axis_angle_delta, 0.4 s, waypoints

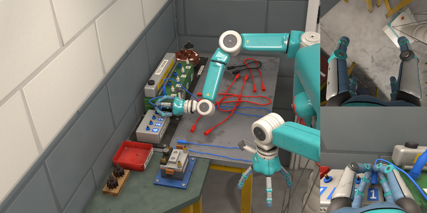R 682 -237 907, 96 -26 -4, -22 -71 -67, 17, tips 0 -12 120, 7 0 121, 0 19 125, -12 0 122. L 328 346 984, -1 -1 -100, -1 -100 1, 126, tips 0 73 123, 73 0 123, 0 -73 123, -73 0 123. Base. Camera 528 1243 1881, 8 -83 -55, -100 -4 -9

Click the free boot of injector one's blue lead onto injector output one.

right gripper: 0.0; thumb: 0.0 1.4 -0.8; index: -1.9 0.0 -1.4; middle: 0.0 -3.0 -1.9; ring: 2.4 0.0 -1.5
left position: 0.0 0.0 0.0
